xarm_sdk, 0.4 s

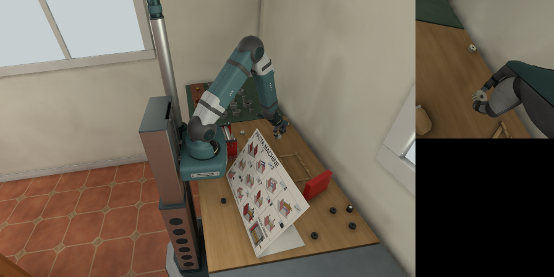R 479 272 66, -1 0 -100, 86 51 0, 10, tips 15 29 124, 16 65 125, 7 44 63. Base. Camera 89 -711 865, -1 78 -62, 100 -5 -8
arm.set_servo_cartesian([478.7, 272.1, 66.2, -179.8, -0.3, 120.8])
arm.set_gripper_position(91)
arm.move_thumb(15.2, 29.0, 124.1)
arm.move_index(15.7, 64.8, 125.5)
arm.move_middle(6.9, 43.9, 63.0)
base.move(0.0, 0.0, 0.0)

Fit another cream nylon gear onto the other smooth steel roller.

arm.set_servo_cartesian([452.9, 292.7, 101.8, -170.2, 1.4, 127.9])
arm.set_gripper_position(0)
arm.move_thumb(17.3, 47.9, 117.9)
arm.move_index(18.3, 45.4, 119.4)
arm.move_middle(6.8, 43.9, 62.9)
base.move(0.1, 0.0, 0.0)
